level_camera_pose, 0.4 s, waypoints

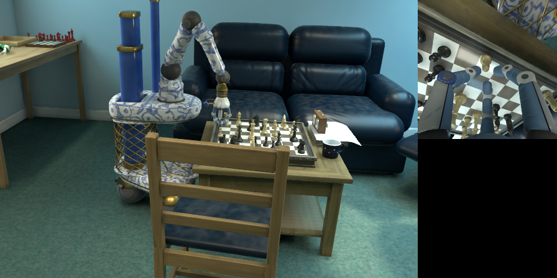R 85 710 2057, 0 100 1, 13 -1 99, 26, tips 0 -21 147, 18 10 146, -18 10 146. Base. Camera 839, 1 36 93, 100 -3 0
R521677764500600501513499599026t500500500i500500500m500500500 B500500500

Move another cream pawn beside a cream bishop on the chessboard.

R521684764500600501513499599023t500503500i498499500m502499500
